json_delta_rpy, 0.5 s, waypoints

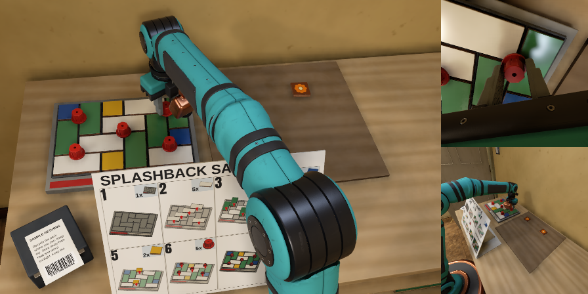R 835 82 52, 0 0 -100, 35 -94 0, 32. Base. Camera 111 231 884, 54 -24 -81, -32 -95 6

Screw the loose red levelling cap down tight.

{"arm": {"position": {"x": 0.1, "y": 0.1, "z": 0.8}, "rotation": {"roll": 0.1, "pitch": 0.1, "yaw": 58.7}}, "base": {"forward": 0.1, "left": -0.4, "turn_left": 0.0}}
